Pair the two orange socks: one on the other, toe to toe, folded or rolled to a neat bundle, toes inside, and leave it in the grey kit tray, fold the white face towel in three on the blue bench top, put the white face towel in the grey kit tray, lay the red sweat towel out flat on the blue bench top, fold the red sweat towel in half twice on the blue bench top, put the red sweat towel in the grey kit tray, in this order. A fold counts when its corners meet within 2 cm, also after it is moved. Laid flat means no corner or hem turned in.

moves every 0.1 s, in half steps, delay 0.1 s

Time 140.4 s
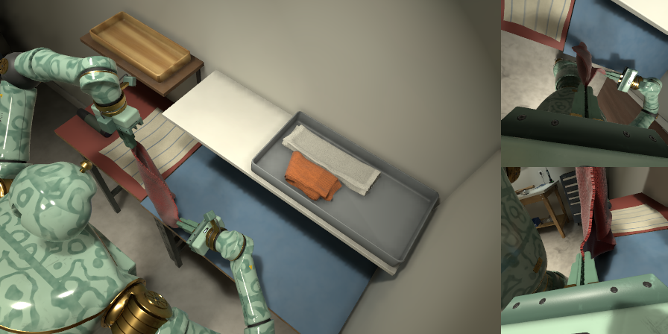C557 R464754361424544548554500584003e523743266 L433696390516598487589480459002e363670425

R538468468477512469500 L475538507477446493500
R536466468477510469500 L477540506475448493500
R533464469477506469500 L479542504472450495500
R531464473477502469500 L482542502472450497500
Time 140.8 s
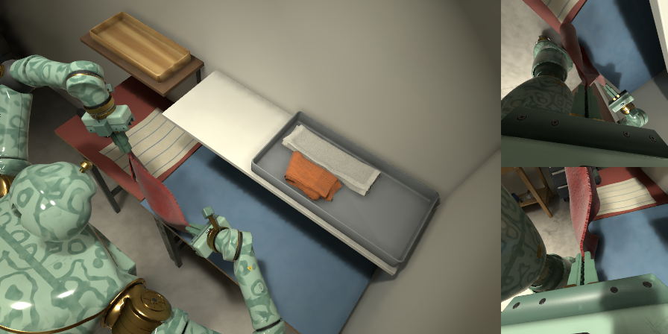C557 R473745353444570543560500580003e528730265 L428706391530592476595471506002e352683431

R529462475477500469500 L486544502470450497500
R527458475477500469500 L486548500468452499500
R524456479475500469500 L488550499466452500500
R522454482475498471500 L492552497466454502500
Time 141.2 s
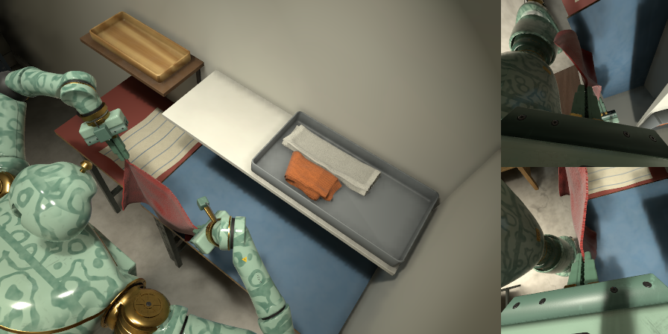C557 R479737349462588530561499579003e532722274 L425717392542585467585476547002e340696433

R522454486477498471500 L494552497466458502500
R519456488479498474500 L496550498468462503500
R513466491484498480500 L496536498476470501500
R509476493489500487500 L498522498486480500500
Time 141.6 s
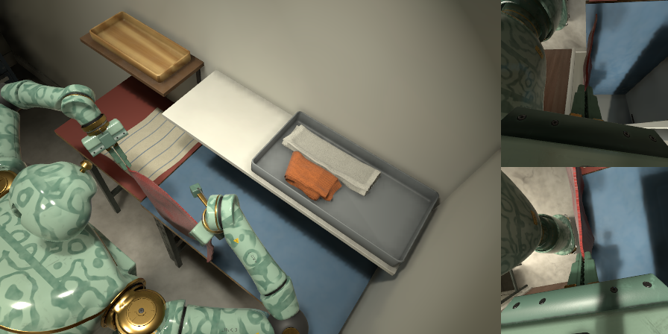C557 R483729347477595518561499579003e534711286 L425726391549578461572489569002e331705431

R505488494495500493500 L498510498494490501500
hold
L500500498500500500500
hold
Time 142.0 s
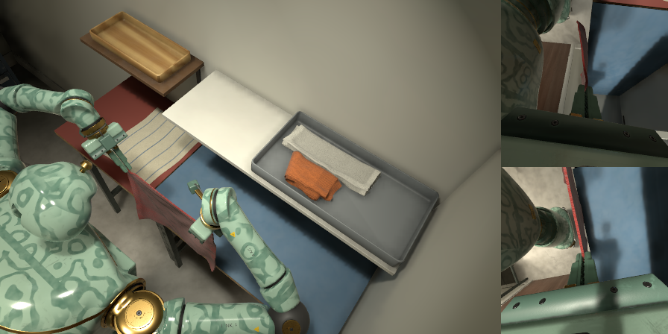C557 R483728346480597516561500579003e534709287 L425728391551577461569491572002e330706431

hold
L498498500
hold
hold
